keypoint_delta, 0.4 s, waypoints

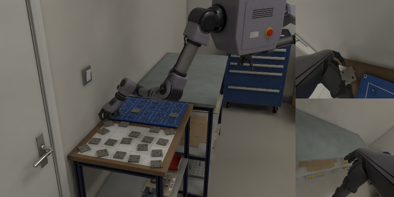R 634 613 1913, 0 100 0, -47 0 88, 96, tips 15 -12 123, 26 105 124, 5 106 125, -16 106 122, -40 102 103. L -231 776 1514, -6 99 15, 85 -3 53, 37, tips 15 -11 115, 24 -82 116, 5 -43 74, -11 -40 65, -27 -38 59. Base. Camera 809, -1 40 92, 100 2 0

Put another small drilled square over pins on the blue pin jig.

R500500500501499501501499501 L495511495501501502495500495t500500499i500500501m500500500r500500500l500500500
